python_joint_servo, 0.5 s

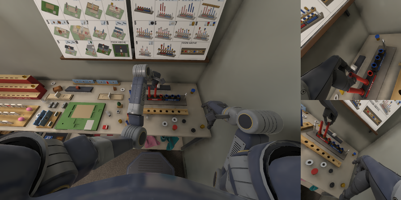R joints 95 20 -71 142 32 -107 1, 328 -273 232, 0 0 -100, 100 0 0, 72, tips 15 -12 123, 15 106 124, 6 43 74, -10 40 67, -22 39 60. L joints -41 42 32 79 -8 -78 -22, 577 -19 180, 5 -3 -100, -86 50 -5, 3, tips 17 -33 124, 16 -57 126, 7 -45 63, -10 -43 56, -22 -42 51. Torso joints 651. Base. Camera 100 2 700, 56 2 -83, 3 -100 0
right.servo_j([1.666, 0.347, -1.234, 2.471, 0.556, -1.864, 0.019])
right.gripper.move(0.072)
right.move_thumb(0.015, -0.012, 0.123)
right.move_index(0.015, 0.106, 0.124)
right.move_middle(0.006, 0.043, 0.074)
right.move_ring(-0.010, 0.040, 0.067)
right.move_little(-0.022, 0.039, 0.060)
left.servo_j([-0.719, 0.734, 0.553, 1.385, -0.133, -1.359, -0.379])
left.gripper.move(0.003)
left.move_thumb(0.017, -0.033, 0.124)
left.move_index(0.016, -0.057, 0.126)
left.move_middle(0.007, -0.045, 0.063)
left.move_ring(-0.010, -0.043, 0.056)
left.move_little(-0.022, -0.042, 0.051)
torso.move(0.651)
base.move(0.000, 0.000, 0.000)

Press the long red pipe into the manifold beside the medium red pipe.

right.servo_j([1.668, 0.348, -1.230, 2.476, 0.561, -1.869, 0.020])
right.gripper.move(0.071)
right.move_index(0.016, 0.106, 0.124)
right.move_ring(-0.010, 0.040, 0.066)
right.move_little(-0.021, 0.039, 0.060)
left.servo_j([-0.717, 0.745, 0.545, 1.399, -0.143, -1.396, -0.376])
left.gripper.move(0.000)
left.move_thumb(0.019, -0.063, 0.111)
left.move_index(0.022, -0.026, 0.110)
left.move_ring(-0.011, -0.043, 0.056)
